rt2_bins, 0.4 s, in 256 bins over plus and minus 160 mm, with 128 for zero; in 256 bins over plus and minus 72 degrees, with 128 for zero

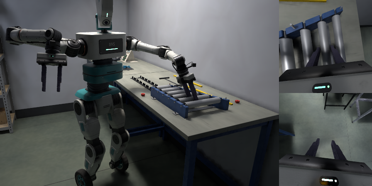R 346 -526 217, 31 -29 -91, -57 -82 7, 52. L 671 222 66, 35 21 -91, 90 -36 26, 48. Base. Camera 1301 -924 523, -66 68 -32, 72 70 1

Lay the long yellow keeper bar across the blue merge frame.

0 128 128 128 128 128 128 151 128 128 132 128 128 128 151 128 128 128
